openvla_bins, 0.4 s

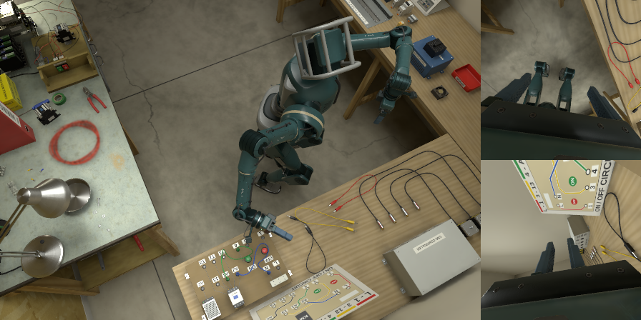R 188 301 1331, 87 47 -11, -3 29 96, 26. L 609 -217 1497, -1 40 92, -34 86 -37, 110. Base. Camera 1532, 1 -40 -92

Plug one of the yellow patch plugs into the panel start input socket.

195 115 159 207 173 115 60 128 128 128 128 128 128 255 128 128 128
